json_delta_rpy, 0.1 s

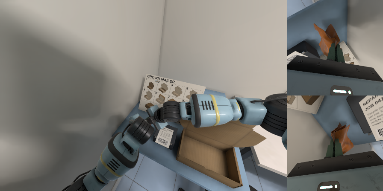R 529 -22 895, 40 43 -81, -67 -47 -58, 3. L 495 35 896, 61 11 -78, 67 46 59, 3. Base. Camera 183 0 1359, 78 0 -63, 0 -100 0

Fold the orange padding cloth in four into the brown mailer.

{"right": {"position": {"x": -1.7, "y": -11.1, "z": 14.4}, "rotation": {"roll": 2.2, "pitch": -1.9, "yaw": -3.0}}, "left": {"position": {"x": 2.6, "y": -8.3, "z": 13.7}, "rotation": {"roll": 1.9, "pitch": -2.2, "yaw": -3.6}, "grip": 0.00}}
